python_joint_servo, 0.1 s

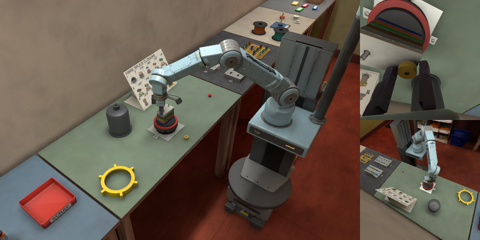R joints 39 48 -14 73 -8 72 -20, 488 -453 149, 0 0 -100, 82 58 0, 35. Torso joints 518. Camera 1303 264 1040, -61 -45 -66, -60 80 0
arm.servo_j([0.683, 0.831, -0.246, 1.271, -0.136, 1.248, -0.345])
arm.gripper.move(0.035)
torso.move(0.518)

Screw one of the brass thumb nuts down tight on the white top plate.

arm.servo_j([0.752, 0.801, -0.116, 1.313, -0.233, 1.212, -0.755])
